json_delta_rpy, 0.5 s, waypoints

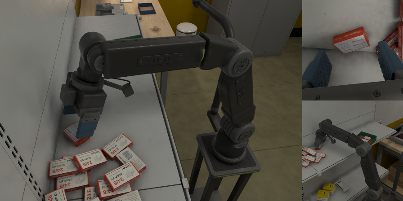R 489 83 53, 34 15 -93, -41 91 0, 77. Camera 390 489 474, -13 -72 -68, -99 16 2

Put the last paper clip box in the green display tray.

{"arm": {"position": {"x": 9.7, "y": 3.8, "z": -25.5}, "rotation": {"roll": 0.1, "pitch": -0.4, "yaw": 0.5}}}
